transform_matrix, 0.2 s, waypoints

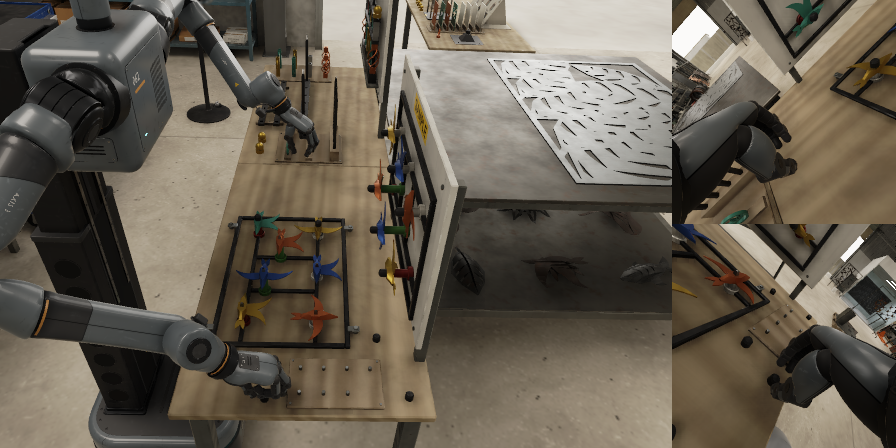R 378 -389 34, 6 2 -100, 98 17 6, 26, tips 16 25 124, 25 68 125, 6 68 124, -13 40 66. L 414 400 135, 1 1 -100, -99 17 -1, 26, tips 16 -26 124, 25 -68 125, 6 -68 124, -13 -40 66. Base. Camera 486 -966 913, 3 79 -62, 100 -1 4
right matrix: -0.170 0.984 0.059 0.378 0.985 0.169 0.017 -0.389 0.007 0.061 -0.998 0.034; gripper: 0.026; thumb: 0.016 0.025 0.124; index: 0.025 0.068 0.125; middle: 0.006 0.068 0.124; ring: -0.013 0.040 0.066
left matrix: -0.170 -0.985 0.007 0.414 -0.985 0.170 0.011 0.400 -0.012 -0.005 -1.000 0.135; gripper: 0.026; thumb: 0.016 -0.026 0.124; index: 0.025 -0.068 0.125; middle: 0.006 -0.068 0.124; ring: -0.013 -0.040 0.066
base: 0.000 0.000 0.000

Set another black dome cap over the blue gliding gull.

right matrix: -0.178 0.983 0.053 0.377 0.984 0.177 0.023 -0.388 0.013 0.056 -0.998 0.022; gripper: 0.027; index: 0.026 0.067 0.125
left index: 0.025 -0.069 0.125
